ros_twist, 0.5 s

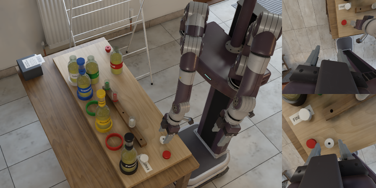R 391 112 87, 25 -7 -97, -27 -96 0, 60. L 305 347 336, 19 -8 -98, -35 -94 1, 60. Base. Camera 986 795 1478, -35 -53 -77, -86 51 4

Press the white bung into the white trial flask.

right_twist: {linear: {x: 0.006, y: 0.002, z: -0.044}, angular: {x: 0.00, y: 0.00, z: 0.00}}
right_gripper: {position: 0.060}
left_twist: {linear: {x: 0.000, y: 0.000, z: 0.000}, angular: {x: 0.00, y: 0.00, z: 0.00}}
left_gripper: {position: 0.060}
cmd_vel: {linear: {x: 0.000, y: 0.000}, angular: {z: 0.000}}
